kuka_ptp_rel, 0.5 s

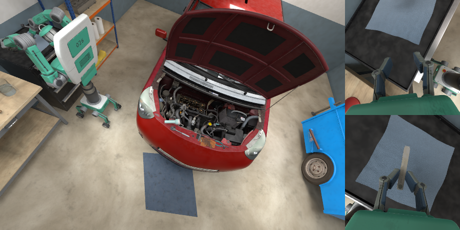R joints 156 -12 7 97 28 -26 150, 607 -131 309, 51 21 -84, 38 -93 0, 15. L joints 167 -10 6 110 59 -40 96, 516 93 350, 39 -49 -78, -79 -62 0, 50. Torso joints 241. Base. Camera -1106 881 1633, -2 -49 -87, -93 -31 19

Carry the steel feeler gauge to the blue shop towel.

R: PTP_REL {A1 -0.08, A2 -0.09, A3 -0.02, A4 -0.12, A5 0.00, A6 -0.06, A7 0.06}
R: GRIP(0.0)
L: PTP_REL {A1 -0.09, A2 0.06, A3 -0.06, A4 -0.05, A5 -0.02, A6 -0.02, A7 -0.05}
SET_base({forward 14.7, left -16.6, turn_left -0.03})
